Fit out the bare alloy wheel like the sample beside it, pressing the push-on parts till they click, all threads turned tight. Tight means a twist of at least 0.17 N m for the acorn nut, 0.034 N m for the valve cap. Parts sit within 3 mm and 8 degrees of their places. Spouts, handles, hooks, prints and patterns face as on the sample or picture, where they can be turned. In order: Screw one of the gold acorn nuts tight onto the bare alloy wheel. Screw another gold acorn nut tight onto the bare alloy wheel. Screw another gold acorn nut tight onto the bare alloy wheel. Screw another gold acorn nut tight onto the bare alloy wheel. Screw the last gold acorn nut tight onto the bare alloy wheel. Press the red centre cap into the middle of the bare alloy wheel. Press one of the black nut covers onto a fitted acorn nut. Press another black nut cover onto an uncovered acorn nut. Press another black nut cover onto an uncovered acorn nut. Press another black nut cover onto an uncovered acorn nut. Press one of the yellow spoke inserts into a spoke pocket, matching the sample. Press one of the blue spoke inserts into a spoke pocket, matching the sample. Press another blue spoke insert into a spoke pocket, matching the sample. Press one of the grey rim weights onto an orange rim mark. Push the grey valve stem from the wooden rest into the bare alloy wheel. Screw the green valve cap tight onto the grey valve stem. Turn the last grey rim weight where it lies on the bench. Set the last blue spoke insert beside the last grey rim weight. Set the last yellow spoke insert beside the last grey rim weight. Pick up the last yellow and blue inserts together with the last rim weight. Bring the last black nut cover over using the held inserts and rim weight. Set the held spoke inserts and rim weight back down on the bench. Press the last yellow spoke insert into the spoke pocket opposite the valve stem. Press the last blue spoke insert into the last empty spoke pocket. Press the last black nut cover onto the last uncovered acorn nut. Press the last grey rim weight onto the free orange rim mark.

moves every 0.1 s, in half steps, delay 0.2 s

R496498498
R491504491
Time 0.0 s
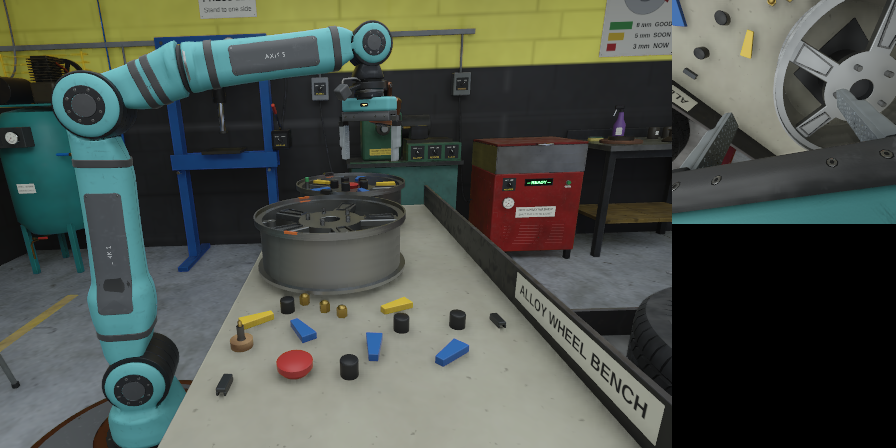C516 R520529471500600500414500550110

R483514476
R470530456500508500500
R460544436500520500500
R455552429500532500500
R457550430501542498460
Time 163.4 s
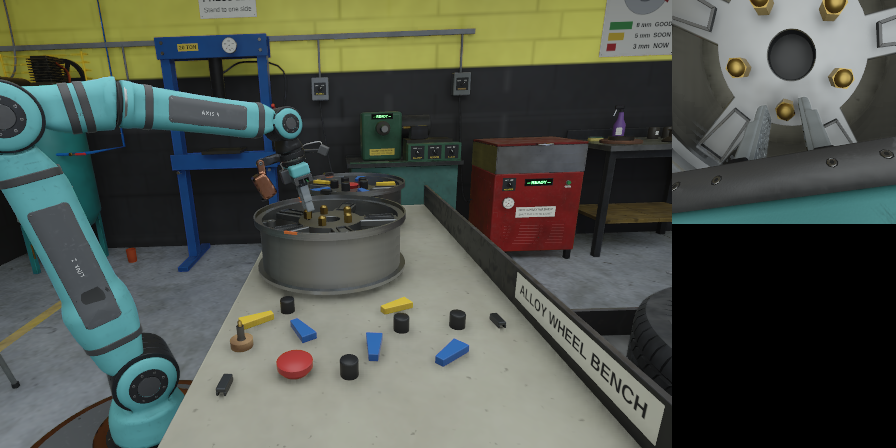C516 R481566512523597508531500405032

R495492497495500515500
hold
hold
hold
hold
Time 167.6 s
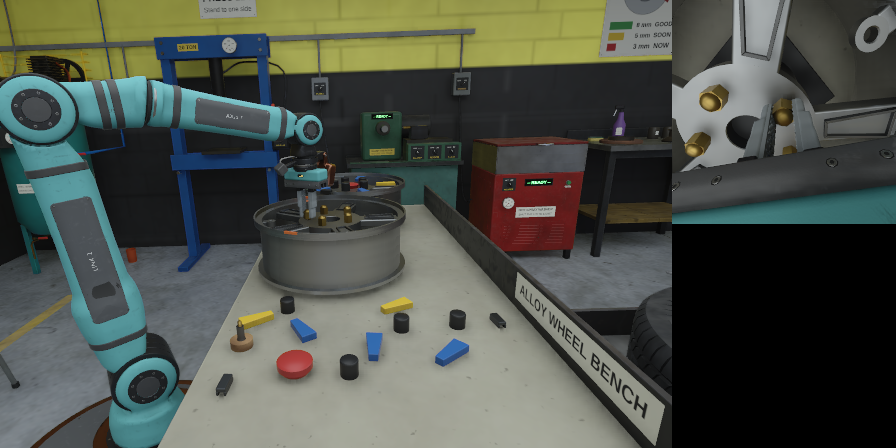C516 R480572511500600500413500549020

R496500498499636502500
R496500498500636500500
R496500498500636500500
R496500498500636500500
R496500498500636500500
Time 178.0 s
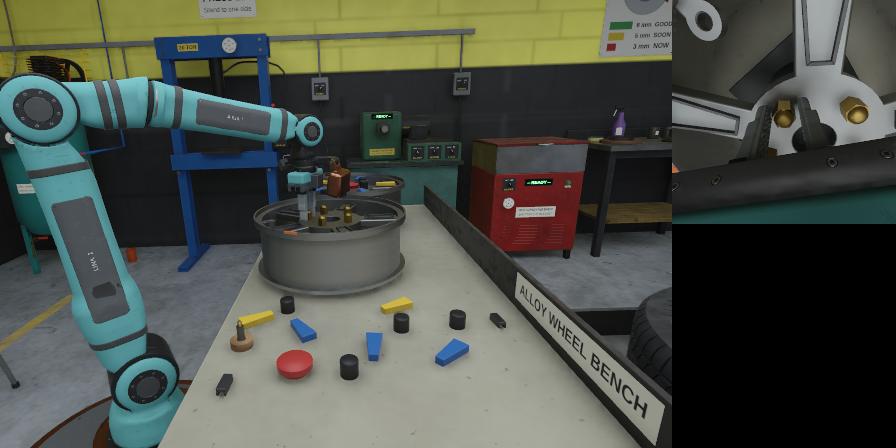C516 R480573511499600500544501590031

R498498499500364500500
R498498499500364500500
R498498499502364501500
R498496499502364501500
R498498499502364501500
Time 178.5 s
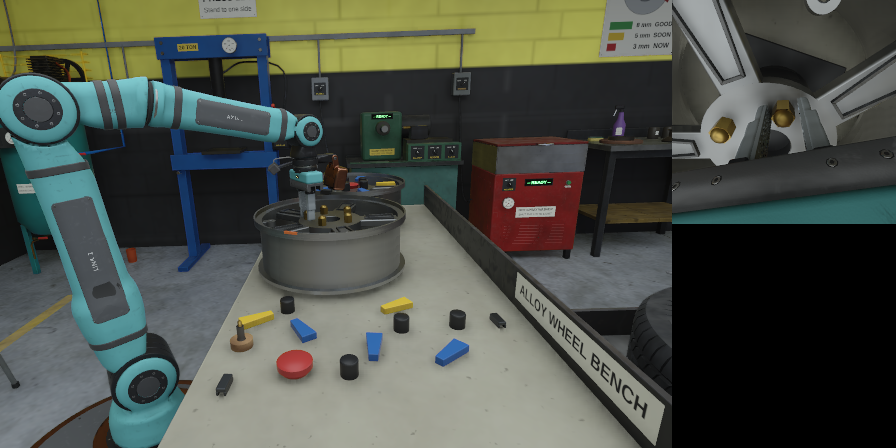C516 R480573511500600499449501586031

R499498497500364500500
R499498497500364500500
R498498499500364500500
R498498499500366500500
R498498499500366500500
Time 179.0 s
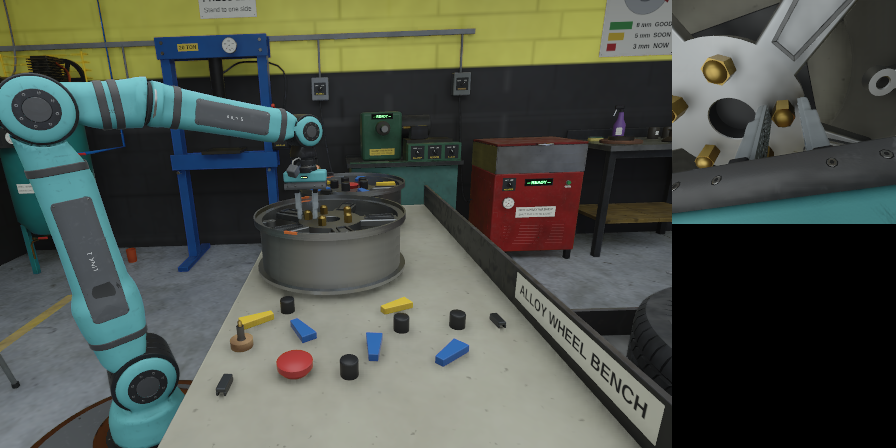C516 R480573511500600500400500495031

R498498499500364500500
R498498499500370500500
R498498499500396500500
R498498499500430500500
R498498499500464500500
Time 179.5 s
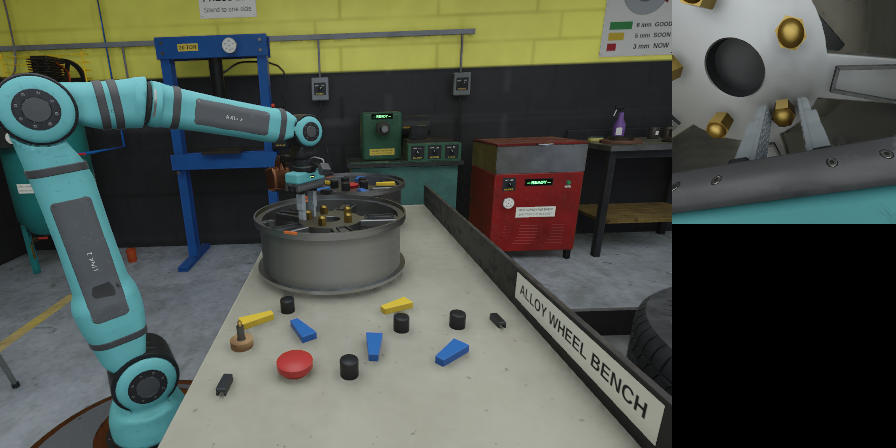C516 R480573511500600500449500414031

hold
hold
R499496497500500500469
hold
hold
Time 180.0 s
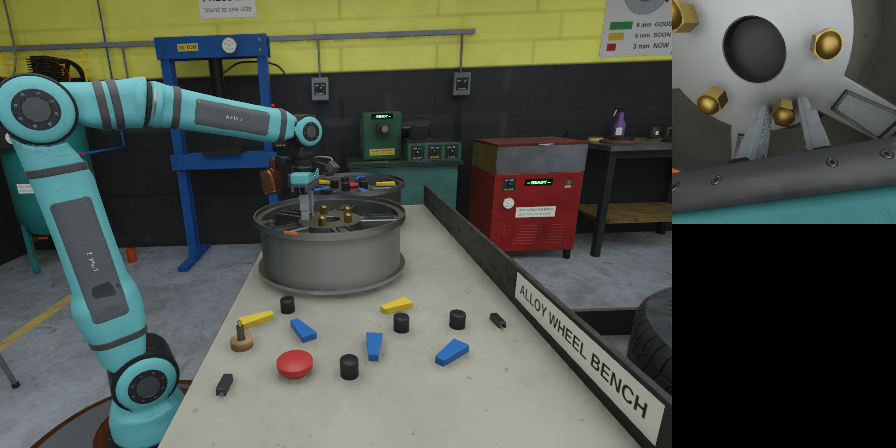C516 R480573511500600500478500402031

R498498499
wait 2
R498498499500544500500
R498498499500588500500
R498498499500624500500
R498498499500634500500
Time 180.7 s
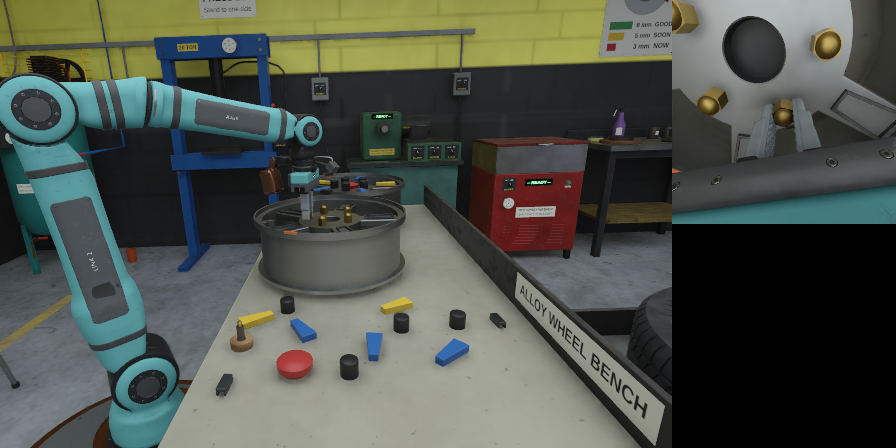C516 R480573511500600500474500403020

R498498499500634500500
R499498497500636500500
R499498497500636500500
R497498496500636500500
R496498498500636500500
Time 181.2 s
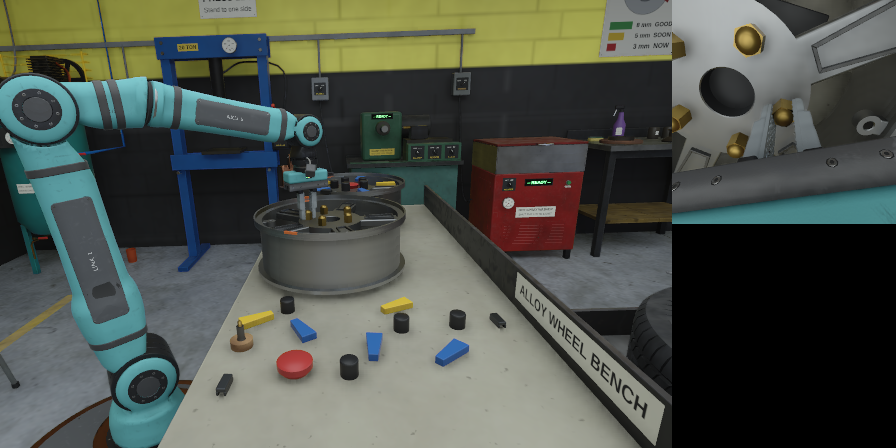C516 R480573512500600500407500463020

R496498498500636500500
R496498498500636500500
R496498498500636500500
R496498498500636500500
R496498498500636500500
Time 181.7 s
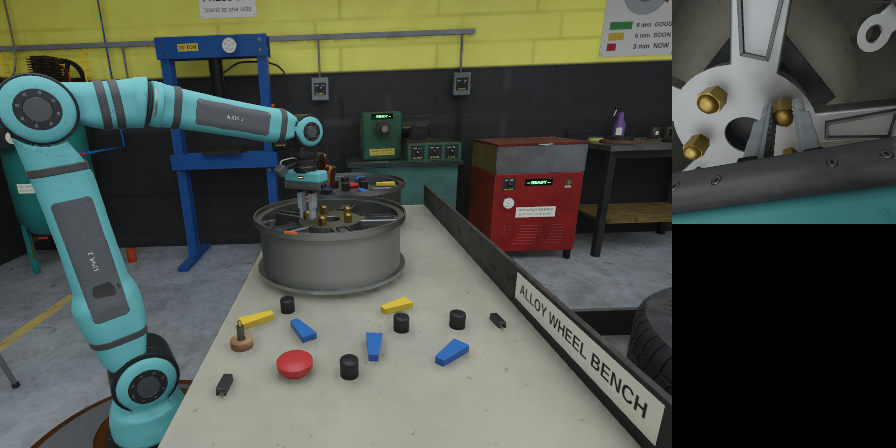C516 R480573511500600500418500558020

R496498498500636500500
R496498498500634500500
R496498498500634500500
R496498498500636500500
R496498500500636500500
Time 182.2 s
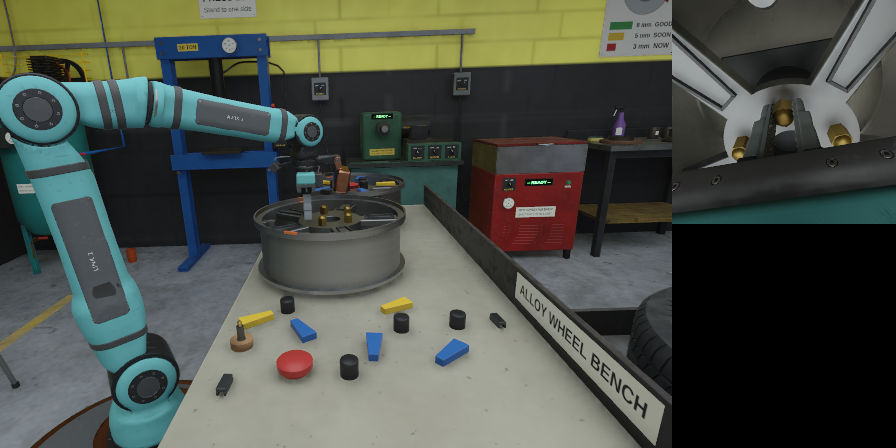C516 R480573511500600500503500600020

R496498500500636500500
R496498500500636500500
R496498500500636500500
R496498500500636500500
R497498501500636500500
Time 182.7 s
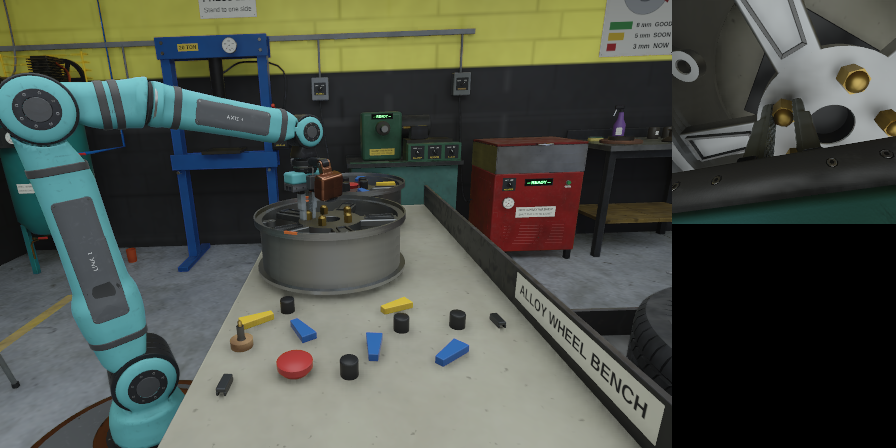C516 R480573511500600500585500553020

R497498501500636500500
R497498501500630500500
R497498501500604500500
R497498501500570500511
R498498499500536500500
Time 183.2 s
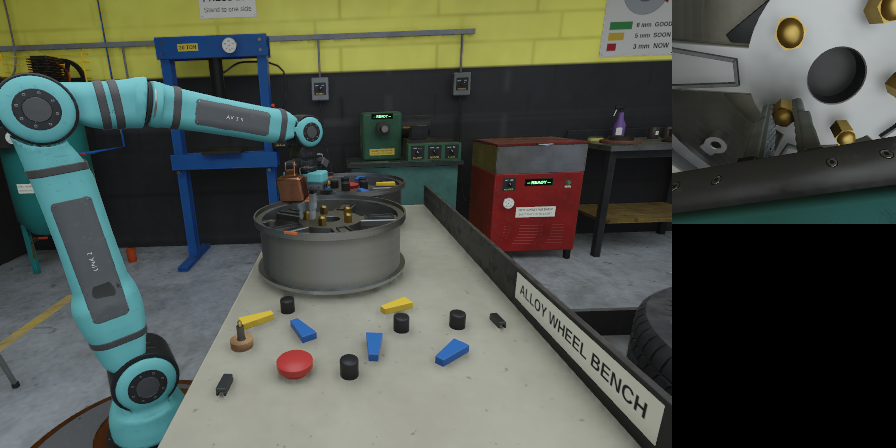C516 R480573511500600500591500459020

R498498499
hold
hold
hold
R498498499500456500500
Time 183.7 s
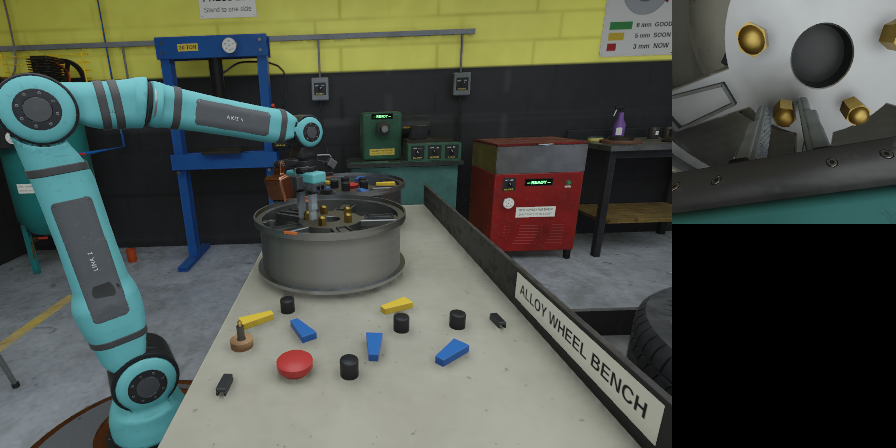C516 R480573511500600500573500432031

R498498499500412500500
R498498499500374500500
R498498499500364500500
R498498499500364500500
R498498499500364500500
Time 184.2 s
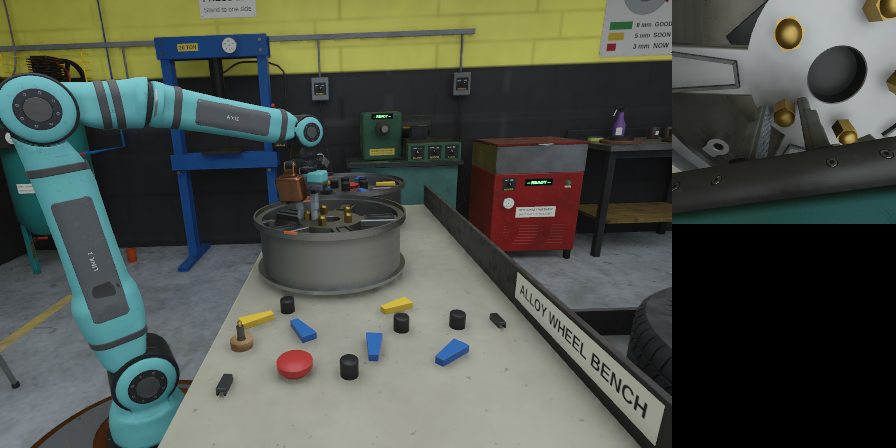C516 R480573511500600500597500474031

R498498499501364498500
R498498499501362498500
R499498497501362498500
R499496497500368500500
R499496497500396500500
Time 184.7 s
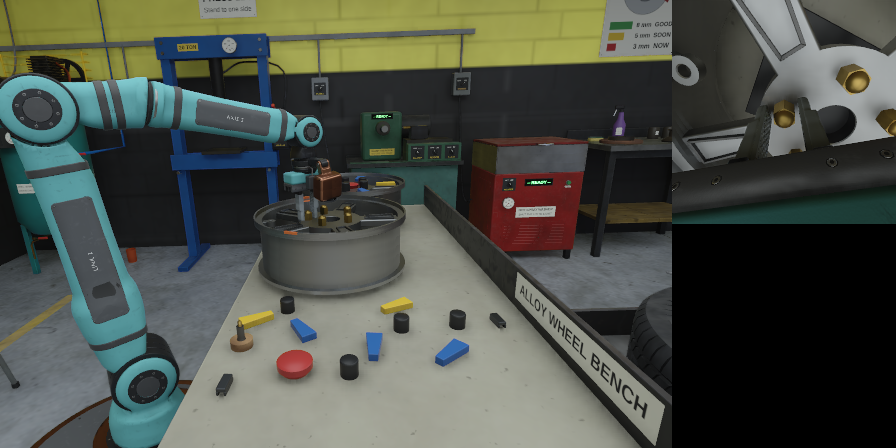C516 R480573511500600500574500567031

R498498499500430500500
R498498499500464500500
hold
hold
R498498499500500500469
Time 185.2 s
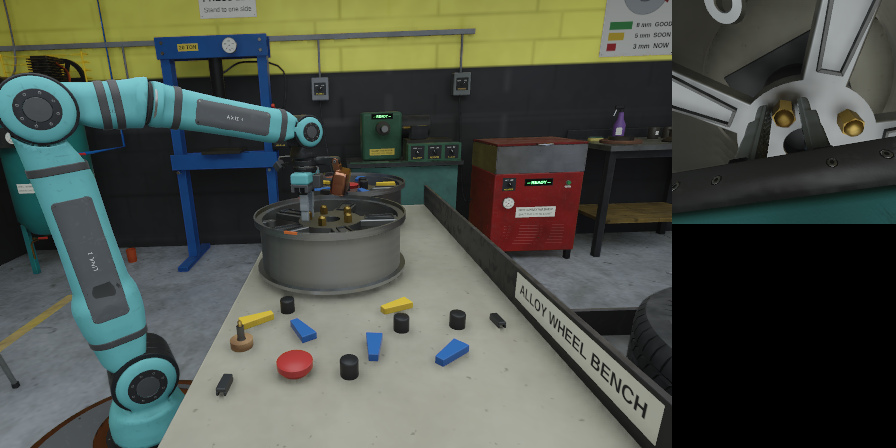C516 R480573511500600500523500597031

hold
hold
hold
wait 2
R498498499500544500500
R498498499500588500500
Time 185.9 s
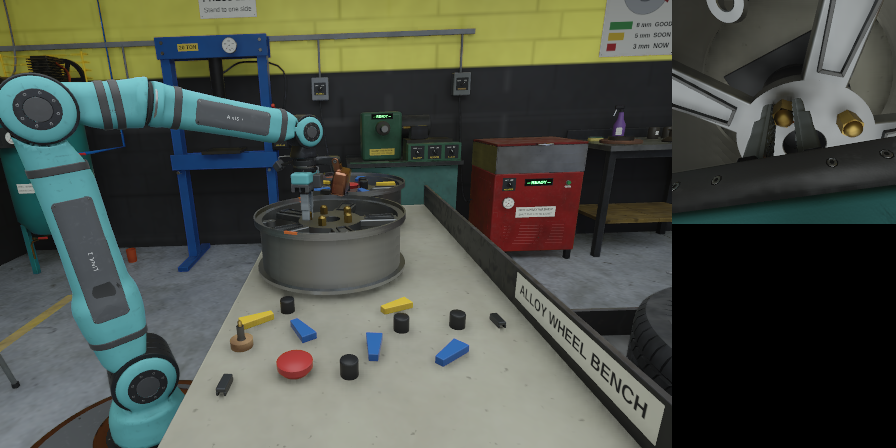C516 R480573511500600500522501598020

R498498499500624500500
R498498499500630500500
R498498499500618500500
R498498499500602500500
R498498499500578500500
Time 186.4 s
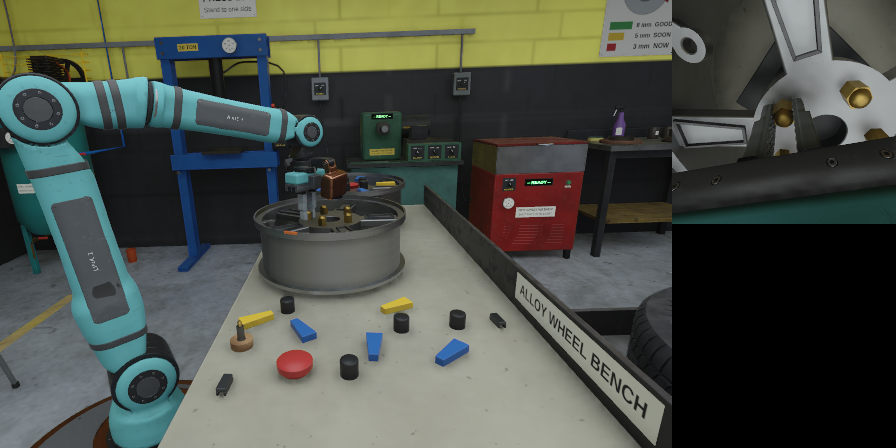C516 R480573511500600500572500570020

R498498499500558500500
R496498498500540500500
R496498498500526500500
R496498498500516500500
hold
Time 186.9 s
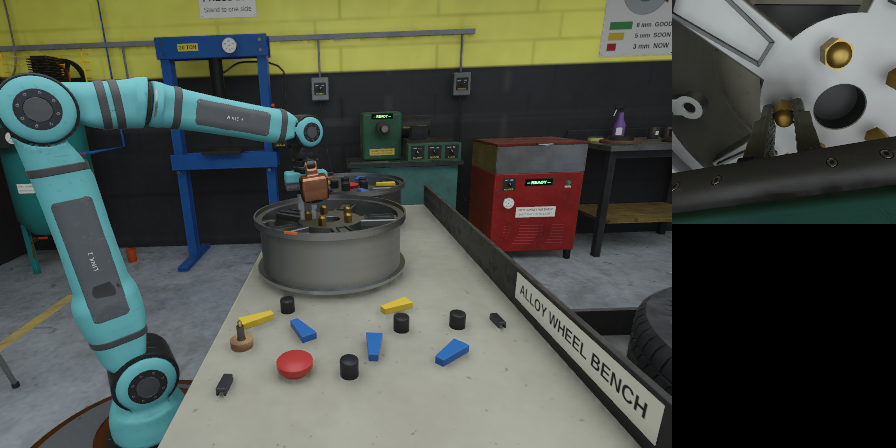C516 R480573511500600500598500521020

hold
hold
R498498499500500500500
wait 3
R498498499500500500511
hold
hold
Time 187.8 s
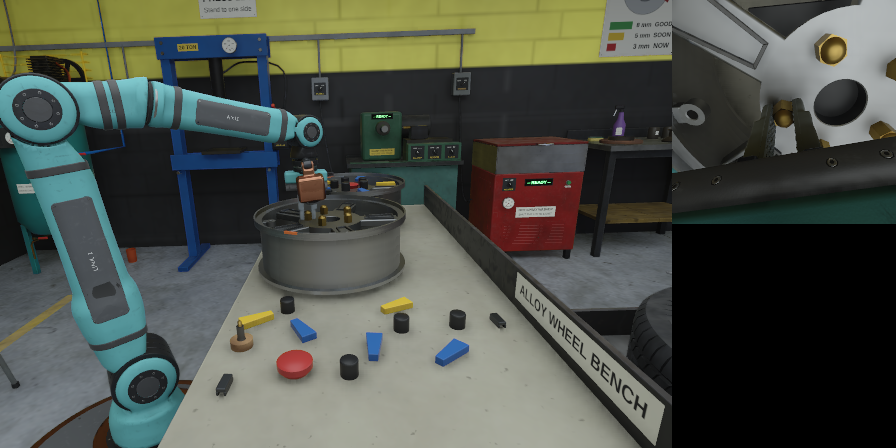C516 R480573512500600500599500515020

hold
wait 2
R498478495500502500500
R497456487
R498436459
R496430427
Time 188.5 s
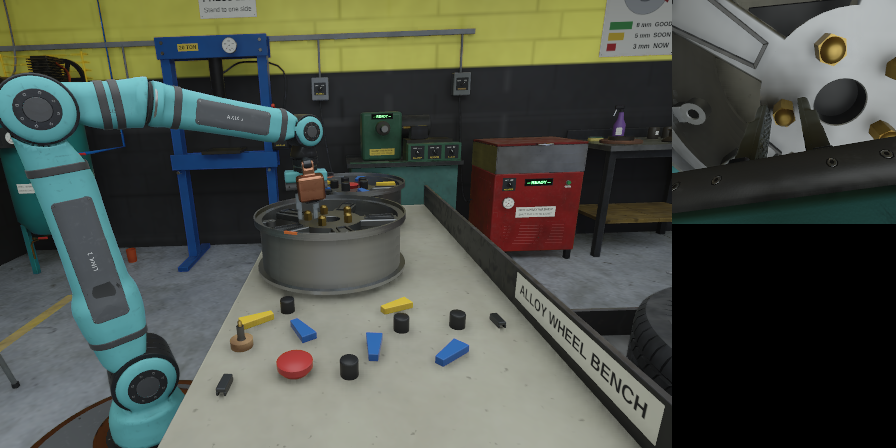C516 R480572511500600500599500515031

R499442394
R498458374500502500540
R499476363500502500540
R498488356498502499540
R498494356498502499500
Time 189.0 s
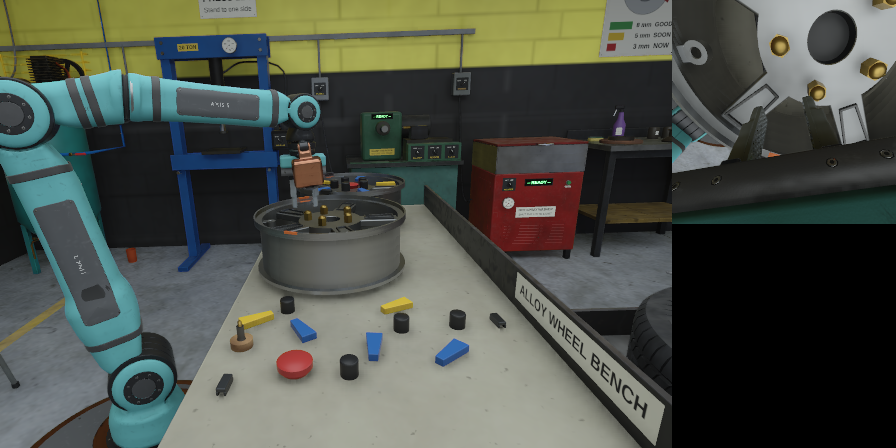C516 R480560494500600501599500514052

R499500354
R498508356
R498516356
R499528359498502499500
R498540360
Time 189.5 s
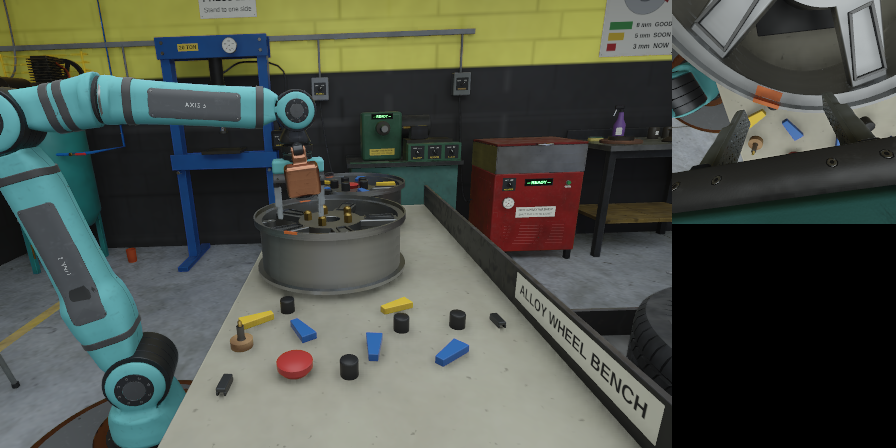C516 R480560467500600501599500513081

R498556365
R498564369497502501500
R499572372
R500574375
R500576375498502499500
